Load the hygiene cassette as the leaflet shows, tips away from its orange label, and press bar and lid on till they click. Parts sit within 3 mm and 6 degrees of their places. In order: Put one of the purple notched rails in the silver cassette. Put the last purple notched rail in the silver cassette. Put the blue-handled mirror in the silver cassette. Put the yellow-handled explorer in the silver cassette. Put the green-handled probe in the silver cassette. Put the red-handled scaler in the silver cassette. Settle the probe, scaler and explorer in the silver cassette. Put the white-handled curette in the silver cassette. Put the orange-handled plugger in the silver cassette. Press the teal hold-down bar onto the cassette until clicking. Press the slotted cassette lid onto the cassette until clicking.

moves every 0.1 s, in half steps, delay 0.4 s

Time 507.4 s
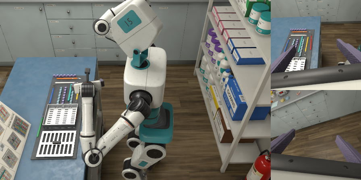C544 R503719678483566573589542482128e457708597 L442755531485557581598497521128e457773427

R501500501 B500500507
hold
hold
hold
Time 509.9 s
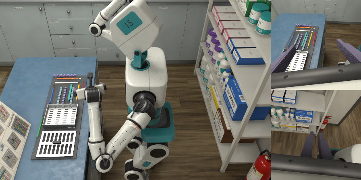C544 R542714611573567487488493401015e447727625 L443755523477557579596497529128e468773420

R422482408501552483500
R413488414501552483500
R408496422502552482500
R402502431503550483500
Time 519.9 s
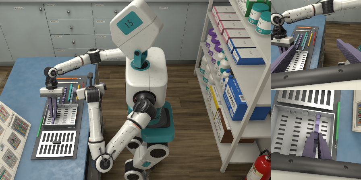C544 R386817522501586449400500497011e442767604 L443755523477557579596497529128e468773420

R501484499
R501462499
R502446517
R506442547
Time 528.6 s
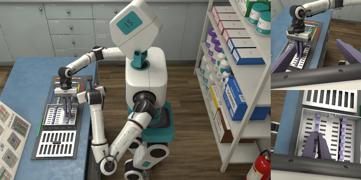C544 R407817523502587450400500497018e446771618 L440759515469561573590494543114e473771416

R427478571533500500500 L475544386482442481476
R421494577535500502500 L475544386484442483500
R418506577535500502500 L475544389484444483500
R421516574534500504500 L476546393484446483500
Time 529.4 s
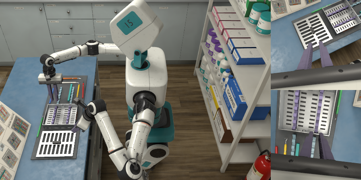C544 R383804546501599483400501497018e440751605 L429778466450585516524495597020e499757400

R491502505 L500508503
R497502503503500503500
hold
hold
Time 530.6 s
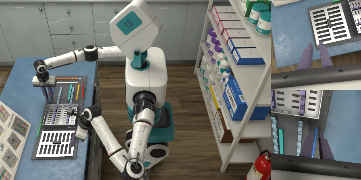C544 R372816557500600500400500497018e439750591 L427788456453588503506500600020e502756400

hold
hold
R500500500
R500496500
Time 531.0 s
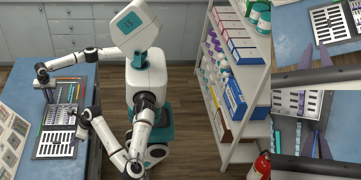C544 R372820556500600500400500496009e440752590 L427788456453588503506500600020e502756400

R500478500
R501456499
R510444490500490500500
R522444474500476500500
R542462452500456497500
R559484434500438497500
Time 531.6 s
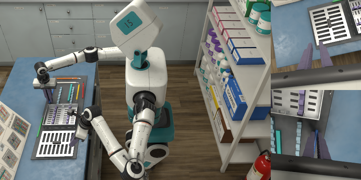C544 R372818556500600500400500496009e439751590 L427788456453588503506500600020e502756400

R565496426500428500500
R566500427499428499500
R567500426499428499500
R566502424500428497500
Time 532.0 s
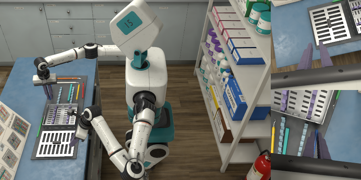C544 R377807551500600500402500478009e439747592 L427788456453588503506500600020e502756400

R566506424501428499500
R565508426500428500500
R563508430499432499500
R559508434499436499500
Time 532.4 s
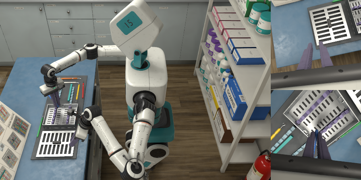C544 R391806534499600500429500430009e439748592 L427788456453588503506500600020e502756400

R545508449500450500500
R531506466500468500500
R515502483499484499500
hold
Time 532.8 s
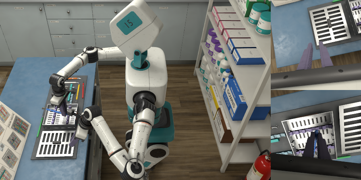C544 R405808518500600500476500403009e440748584 L427788456453588503506500600020e502756400

hold
hold
hold
R500516500
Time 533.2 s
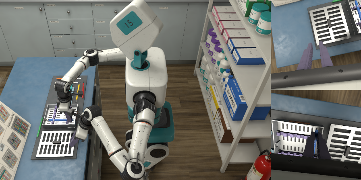C544 R413809509500600500503500400009e441749578 L427788456453588503506500600020e502756400

R499530499
R500528500
R501520499e501518501
R501516499
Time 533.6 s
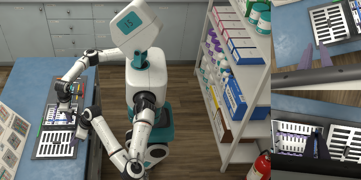C544 R413810509500600500503500400009e441750579 L427788456453588503506500600020e502756400

R500514500
hold
hold
R500502500
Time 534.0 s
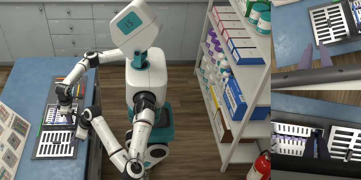C544 R413815509501600500503500400009e441752579 L427788456453588503506500600020e502756400

hold
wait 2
R500500500500500500510
R500500500500500500504
hold
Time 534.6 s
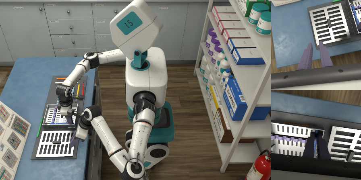C544 R413817509500600500503500400009e441754579 L427788456453588503506500600020e502757400

hold
hold
hold
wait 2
R500488500
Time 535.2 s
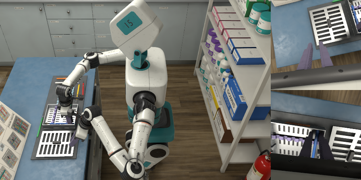C544 R413817509500600500503500400013e441754579 L427788456453588503506500600020e502757400

R500464500
R499448520499514496500
R498450557498538489500
R497460585495554483500
R498472598495562480500
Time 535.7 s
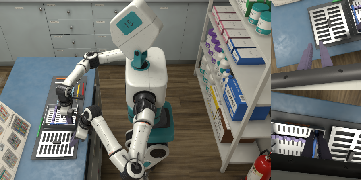C544 R413815509500600500503500400013e441752579 L427788456453588503506500600020e502757400

R500482602494566479505
R500488602492568480500
R500494602489566480500
R498500600486564483500
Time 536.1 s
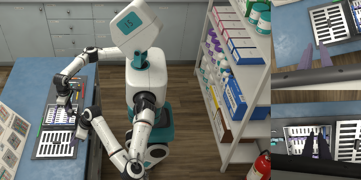C544 R413805520506600497479498402013e439750589 L427788456453588503506500600020e502756400

R500506599485564487500
R500512599483564488500
R500516596483564488500
R500520593483562491500
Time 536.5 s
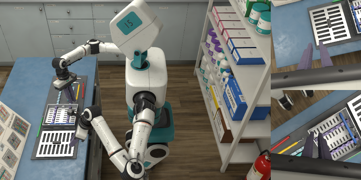C544 R413802542516597483433498425018e442754615 L427788456453588503506500600020e502756400

R500518579485552495500
R500512558487536495500
R499508534493522496500
hold
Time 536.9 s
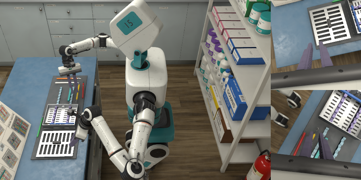C544 R413805567510592461404499473018e460762647 L427788456453588503506500600020e502756400

hold
R500500500
hold
R499510496
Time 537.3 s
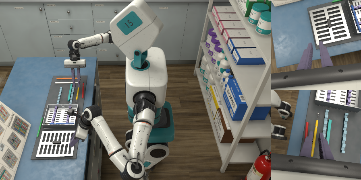C544 R413807577501588453400500497018e469763655 L427788456453588503506500600020e502756400

R499528484
R502538482
R502536487
R500528494
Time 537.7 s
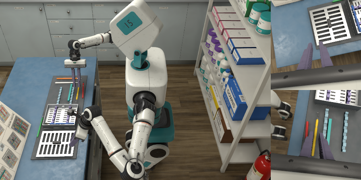C544 R413808578502588453400500497018e469763655 L427788456453588503506500600020e502757400

R499526499
R500520500500500500482
hold
hold
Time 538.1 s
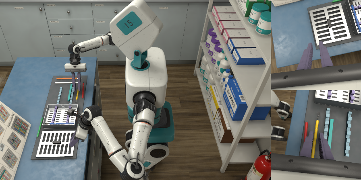C544 R413814575502588453400500497018e469766654 L427788456453588503506500600020e502757400

R500500500
hold
hold
R500488500
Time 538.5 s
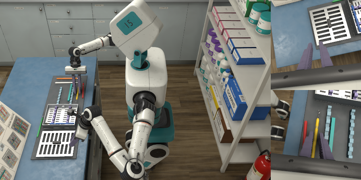C544 R413818574502588453400500497018e469767654 L427788456453588503506500600020e502757400

R500466500
R497446491500506500500
R492440474500520500500
R486452450500538500500
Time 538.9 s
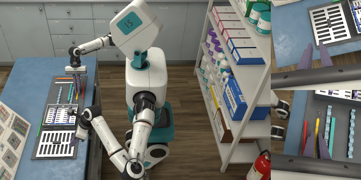C544 R413818574502588453400500497009e469767654 L427788456453588503506500600020e502757400

R480476423500556500500
R476492407500568500500
R475496403499574501500
R475500403499574501500
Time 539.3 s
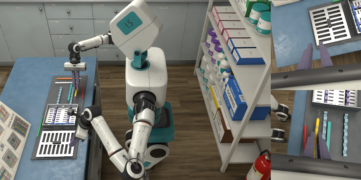C544 R412808572498588453400500504009e467764653 L427788456453588503506500600020e502757400

R476502404499574501500
R475504406500572500500
R474506409500572500500
R476508410500570503500
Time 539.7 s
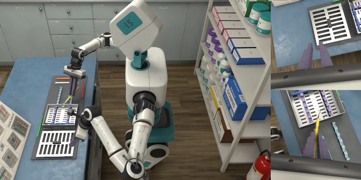C544 R407805553477589460413500550009e458763644 L427788456453588503506500600020e502757400

R476508413500568503500
R481508427500558500500
R487506449500542500500
R492504471499524501500
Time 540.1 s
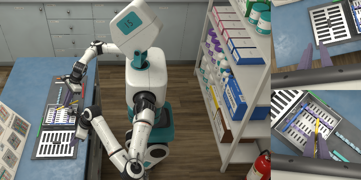C544 R401806532460589478452500588009e444763619 L427788456453588503506500600020e502757400

hold
hold
R500500500500500500500
hold
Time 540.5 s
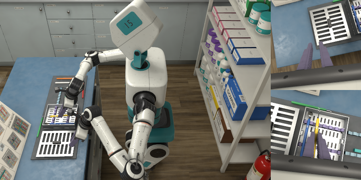C544 R397807516454589497493499600009e441762591 L427788456453588503506500600020e502757400

hold
R500516497
R500530497
R500528497
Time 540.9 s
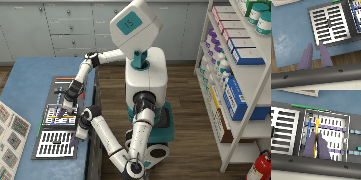C544 R396808515453588499497500600009e441762589 L427788456453588503506500600020e502757400

R501520499
R501518499
R500514500
R500508500
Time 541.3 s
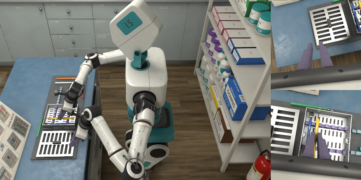C544 R396811514453588499497500600009e441763588 L427788456453588503506500600020e502757400

hold
hold
R500502500500500500510
R500502500500500500504
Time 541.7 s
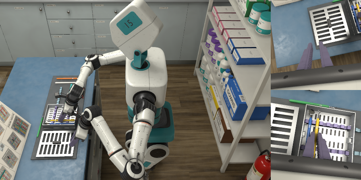C544 R397815514453588499497500600009e441765588 L427788456453588503506500600020e502757400

hold
hold
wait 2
R500486500 L488500508500506500496
R500462500 L471500522500520500500
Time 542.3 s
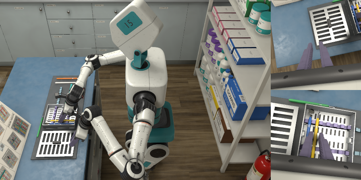C544 R397815515453588499497500600018e442765589 L427788456453588503506500600020e502757400

R504446513 L449500537500536503500
R513442540 L431500552501550504500
R521452569500498500500 L420502561501558504500
R527470587500496500500 L417506564501560504500
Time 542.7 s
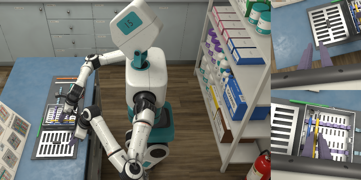C544 R397813514453588499497500600013e441765589 L425788457453588505510500600020e501758400

R531480597501496499500e505484602 L417510561501558504500
R534484600500496497500e512480601 L420516558501558504500
R534482600500496497500e521488598 L422520557504558504500
R535484602501496499500 L422524557504556504500
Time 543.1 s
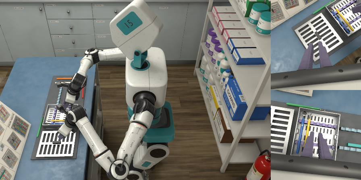C544 R401801527452588497495500600013e440760602 L408788471459587526552499585016e482769410

R535484602501496499500 L423528556503554503500
R534484600501496499500 L425532554503552503500
R532484596 L431534552503548503500
R530486590501498499500 L438534545501542504500
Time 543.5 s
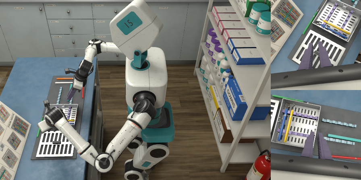C544 R408797546453588496492501600013e443758619 L392792482471586542581499559016e470772419

R529486586501496499500 L445530538501536504500
R530486590500496497500 L458522528503528503500
R532484596500496497500 L470516520500520503500
R532482596501496499500 L484508509500510503500
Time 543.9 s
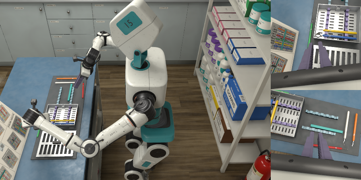C544 R415794567452588495490500599013e454757640 L377799494489585552597498523016e453770437

R530484587501496499500 L494502500
R523488566
R516492543
R506498521
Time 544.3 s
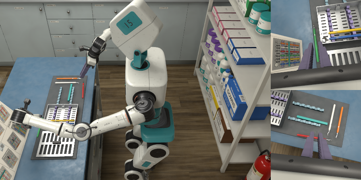C544 R422790588453588493486501599013e471755659 L369803501499584555600499503016e444761454

R501500507
hold
hold
R500500500500498500500 L500518492
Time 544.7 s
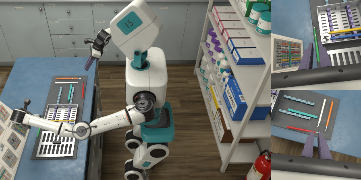C544 R427788600453588493485500599013e490751669 L369803500498584555600500503016e443761455

L502536482
L502546479
L502544482
L502536487
L500528494
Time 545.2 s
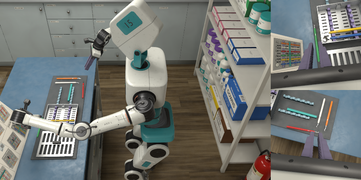C544 R427788601454588492484500599013e491751669 L369805499498584555600500503016e443761454

L500524497
L500520500500500500484
L500512500
hold
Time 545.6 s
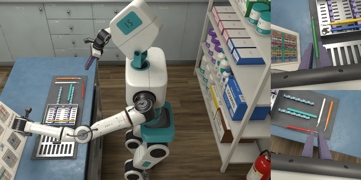C544 R427788601454588492484500599013e491751669 L369814496498584555600500503016e445765453

hold
hold
hold
L500496500
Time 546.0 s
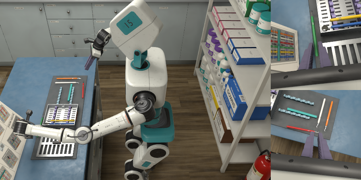C544 R427788601454588492484500599013e491751669 L369818495498584555600500503015e445767453

L500476500
L501454501500498500500
L510442507500488500500
L522444515500474500500
L533466521500464500500e540546443
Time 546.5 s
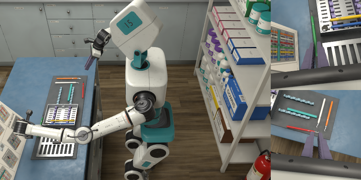C544 R427788601454588492484500599013e491751669 L369816495498584555600500503009e445766452

L540486525501458499500e544552450
L544496530501452499500e544546456
L551498534501444499500e545540460
L560498540501436499500e539536471
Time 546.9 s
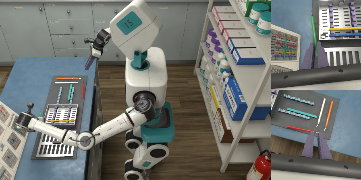C544 R427788601454588492484500599013e491751669 L372806497490584553599501517009e448768446

R500500500 L564500544501432499500
L564504544501430499500
L562506543501430499500
L564506542501430499500
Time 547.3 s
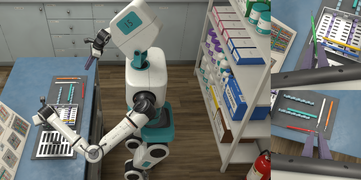C544 R427788601454588492484500599013e491751669 L383805504470584545584501555009e458778435

L560506540501430499500e463504565
L555508538501434499500e453480566
L543506528500450500500e459474555
L531504518500466500500e472478540
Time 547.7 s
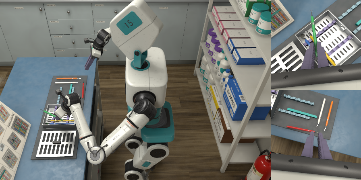C544 R427788601454588492484500599013e491751669 L399806514450584521538500592009e459786440

L515502508501482499500e485486522
hold
L500502500
hold
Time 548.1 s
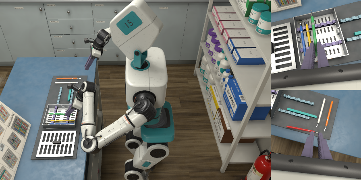C544 R427788601454588492484500599013e491751669 L408807520445583501503500600009e452783450

hold
hold
L500516500e500494494
L499530501e499488484
L497528500500502500500e499486484
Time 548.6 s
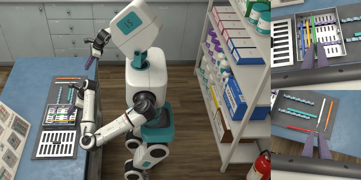C544 R427788601454588492484500599013e491751669 L409807521445584499498500600009e451781453

L500520500e500490489
L500516500e500492494
L500514500e499492496
L500508500e499492499
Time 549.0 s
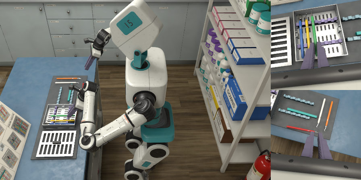C544 R427788601454588492484500599013e491751669 L409812521445584499498500600009e451780451

hold
hold
hold
R499500523500506500500 L500502500499500499510
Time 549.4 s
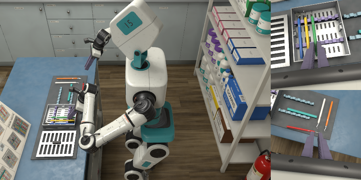C544 R427788601454588492484500599013e491751669 L409815521445584499498500600009e450778449

R500500547500510500500 L500498500500500500504
R499500569500514500500 L500476500500500500500e489470497
R499500586500516500500 L501452507500504500500e477438496
R499498592500518500500 L507446540500528500500e477432499
R500498588501518501500 L513454575499552499506e481450509
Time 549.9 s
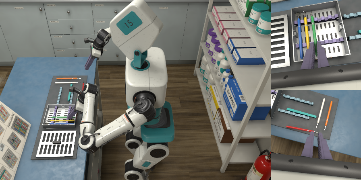C544 R427788603454588493486500599013e493751670 L409815521445584499499500600009e450777449

R499500566501514501500 L517468594500566497500
R500502544500510500500 L518480601500572497500
R499500523 L518490604501574499500
L518496607501574499500
